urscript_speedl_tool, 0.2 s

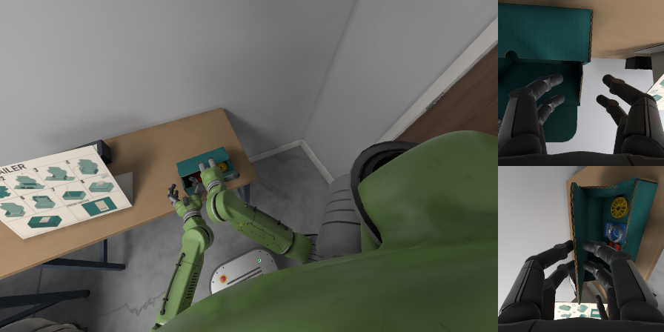R -161 589 362, -37 48 80, 20 88 -44, 9, tips 18 -15 147, 18 10 147, -18 10 147, -18 -13 147. L -265 657 312, -43 28 86, -89 2 -45, 59, tips 19 40 147, 18 -35 146, -18 -35 146, -18 34 147. Base. Camera 776, 0 85 53, 100 0 0

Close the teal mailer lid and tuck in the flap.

speedl(in_tool([0.000, 0.000, 0.000, 0.00, 0.00, 0.00]), a=5) # right
rq_move(246) # right
set_thumb([0.000, 0.005, -0.002]) # right
set_index([0.000, -0.010, 0.000]) # right
set_middle([0.000, -0.010, 0.000]) # right
set_ring([0.000, 0.001, -0.002]) # right
speedl(in_tool([0.020, 0.055, -0.089, -0.17, 0.72, 1.18]), a=5) # left
rq_move(80) # left
set_thumb([0.000, 0.034, 0.000]) # left
set_index([0.000, -0.038, -0.001]) # left
set_middle([0.000, -0.038, -0.001]) # left
set_ring([0.000, 0.041, -0.003]) # left
set_base([0.000, 0.000, 0.00])
